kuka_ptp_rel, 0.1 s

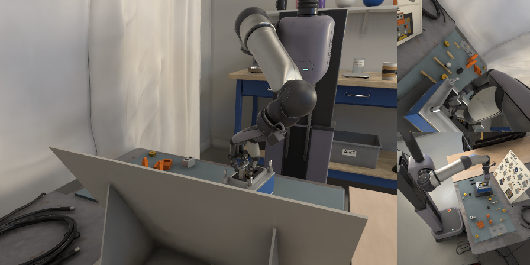R joints 102 -10 34 53 120 91 -34, 534 -39 870, -6 -2 -100, -18 -98 3, 9, tips 12 24 105, 13 54 105, 5 37 60, -8 34 55. Torso joints 776. Base. Camera 1101 138 1146, -85 -43 -31, -45 89 0

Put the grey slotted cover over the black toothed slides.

PTP_REL {A1 0.62, A2 0.16, A3 0.25, A4 0.23, A5 0.09, A6 0.40, A7 -0.19}
GRIP(9.1)
